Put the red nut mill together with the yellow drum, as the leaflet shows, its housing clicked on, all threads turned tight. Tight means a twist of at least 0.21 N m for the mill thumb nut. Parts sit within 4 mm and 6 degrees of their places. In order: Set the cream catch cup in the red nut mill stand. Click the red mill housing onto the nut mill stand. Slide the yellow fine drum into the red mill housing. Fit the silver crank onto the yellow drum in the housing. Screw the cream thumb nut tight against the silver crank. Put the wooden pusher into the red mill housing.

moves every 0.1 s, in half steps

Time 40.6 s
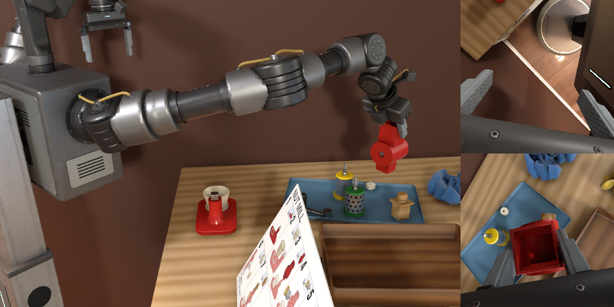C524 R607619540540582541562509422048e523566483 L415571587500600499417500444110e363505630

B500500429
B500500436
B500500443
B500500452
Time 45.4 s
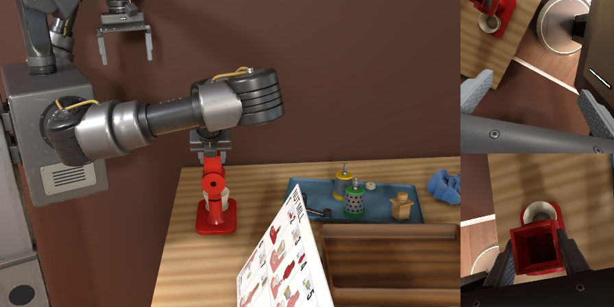C524 R483643565499582557600501501048e512569473 L429571573500600499404500471110e392505629

hold
R501506498
R500514500e502504501
R499518502
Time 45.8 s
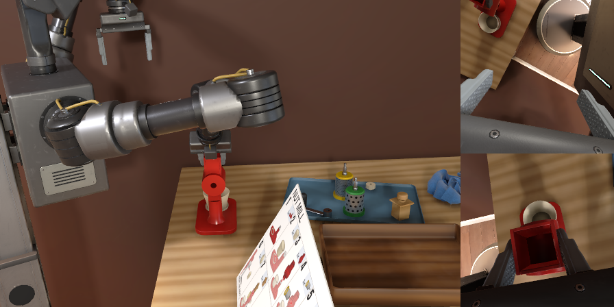C524 R483645565499582557600501501048e512570473 L429571573500600499404500471110e392505629

R501516503
R499522504
R499528504
R501530506
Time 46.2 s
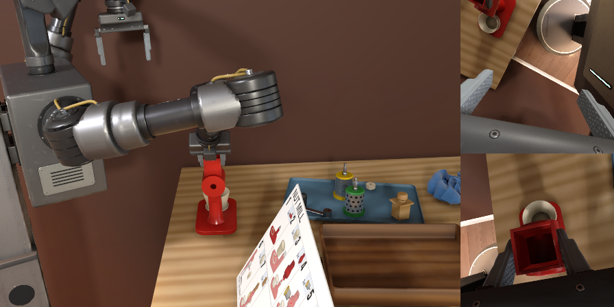C524 R483645565500582558600500500048e512571473 L429571572500600499404500471110e392505629

hold
hold
R501518503
R499510502
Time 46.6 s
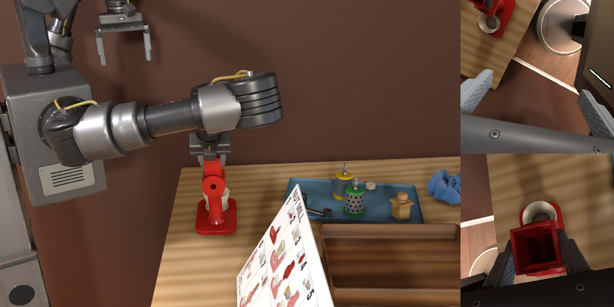C524 R483645565500581558600500500048e512571473 L429571572500600499404500471110e392505629

R498502499
R498494499
R497492498
hold
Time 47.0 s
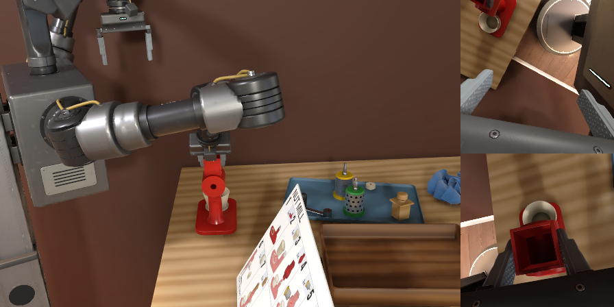C524 R483645565500582558600500500048e512571473 L430571573500600499404500471110e392505629

R498492496
hold
R498494496498500503524
hold
hold
